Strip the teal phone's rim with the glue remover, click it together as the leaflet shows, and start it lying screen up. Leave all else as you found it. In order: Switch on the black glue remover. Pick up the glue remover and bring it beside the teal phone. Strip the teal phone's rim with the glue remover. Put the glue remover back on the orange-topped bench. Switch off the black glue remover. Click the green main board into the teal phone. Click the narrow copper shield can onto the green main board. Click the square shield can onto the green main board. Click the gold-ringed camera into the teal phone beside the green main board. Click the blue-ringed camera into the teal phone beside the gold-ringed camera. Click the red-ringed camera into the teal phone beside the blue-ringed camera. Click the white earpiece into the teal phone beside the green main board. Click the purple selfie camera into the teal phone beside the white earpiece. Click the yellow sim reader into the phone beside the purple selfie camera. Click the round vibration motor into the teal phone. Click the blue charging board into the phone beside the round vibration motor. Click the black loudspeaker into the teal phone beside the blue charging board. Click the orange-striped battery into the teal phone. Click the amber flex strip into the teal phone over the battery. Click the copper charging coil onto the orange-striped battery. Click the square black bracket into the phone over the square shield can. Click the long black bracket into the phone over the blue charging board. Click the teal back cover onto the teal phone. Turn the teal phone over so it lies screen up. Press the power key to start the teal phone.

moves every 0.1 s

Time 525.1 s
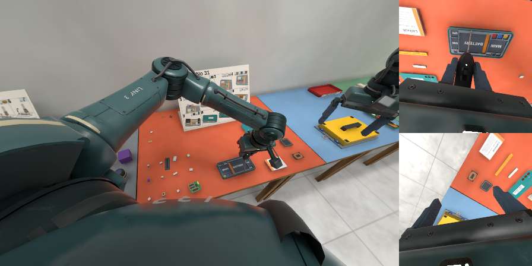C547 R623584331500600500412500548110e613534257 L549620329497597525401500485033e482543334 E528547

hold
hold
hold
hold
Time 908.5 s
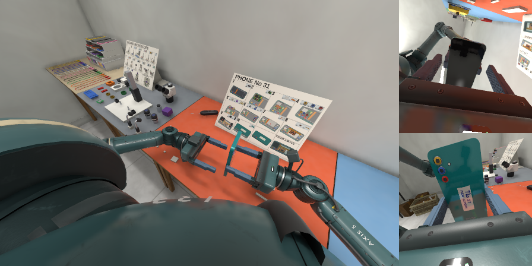C547 R524590315412500547547500588078e604594220 L517597318588500452548500588094e404582309 E528547

L505499497
L510498495500501499500
L514497493e511513497
L515499492
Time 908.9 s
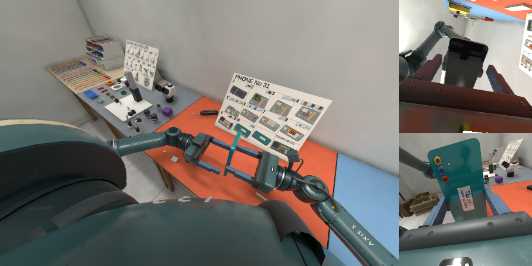C547 R524590315412500547547500588078e603594220 L521597316588499452548499588094e406584309 E528547

L513499493
L509500495
L504500497
hold
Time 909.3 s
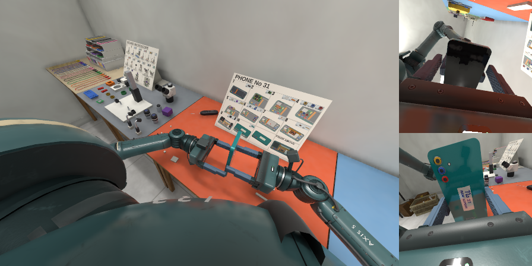C547 R524590315412500547547500588078e603594220 L524597314588500452548499588094e409587309 E528547

L500500500
hold
L500500500500500500496
hold
L500500500500500499496
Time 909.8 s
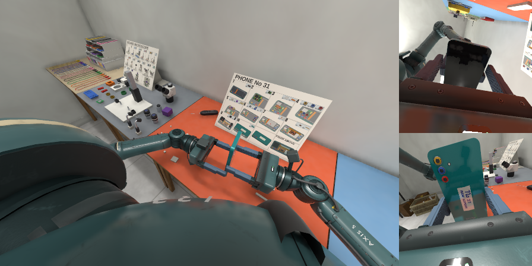C547 R524590315412500547547500588078e604594220 L524597314588500452548499588090e409587309 E528547

hold
L500500500500500500496
hold
L500499500500500500496
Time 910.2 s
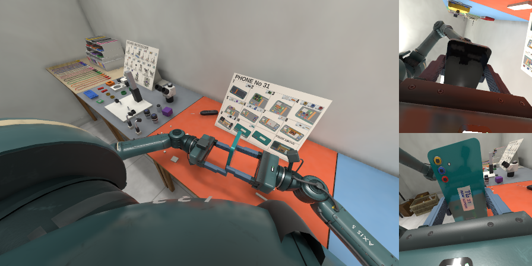C547 R524590315412500547547500588078e604594220 L524597314588499452548499588082e409587309 E528547

hold
L500500500500500500496
L500500500
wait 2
R500500500500500500516
